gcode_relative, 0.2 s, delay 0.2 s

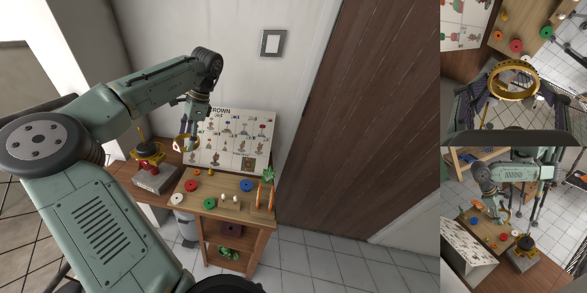R 675 157 255, -13 31 -94, -92 -40 0, 90. Camera 242 7 567, 79 7 -61, 8 -100 0

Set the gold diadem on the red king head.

G91 G1 X4.4 Y33.3 Z27.4 A0.4 B0.0 C-2.5 S78.9
